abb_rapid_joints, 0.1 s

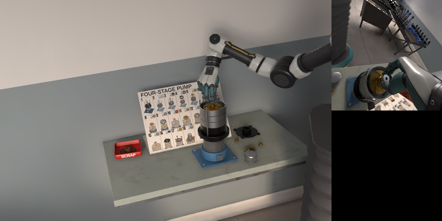R joints 42 32 71 65 -110 -76, 509 -372 287, 0 0 -100, 17 99 0, 16, tips 15 30 124, 24 59 125, 6 62 125, -10 42 56, -22 42 51. Torso joints 447. Base. Camera 247 947 880, 31 -85 -43, -95 -30 -9
MoveAbsJ [41.6,31.9,70.5,65.4,-110.0,-76.1], vmax, fine, tool0;
g_MoveTo 15.7;
Set_thumb [14.6,29.9,124.0];
Set_index [23.7,59.3,125.1];
Set_middle [6.2,62.1,124.9];
Set_ring [-9.9,42.0,56.1];
Set_little [-22.0,42.2,50.8];
Set_torso [446.5];
Set_base [0.0,0.0,0.0];

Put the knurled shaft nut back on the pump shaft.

MoveAbsJ [41.8,32.1,70.7,65.7,-110.5,-75.6], vmax, fine, tool0;
g_MoveTo 0.8;
Set_thumb [16.1,43.9,120.3];
Set_index [22.4,52.1,122.8];
Set_middle [5.4,56.1,122.2];
Set_ring [-10.0,41.8,56.4];
Set_little [-21.5,41.8,51.0];
Set_base [-0.1,-0.1,0.0];
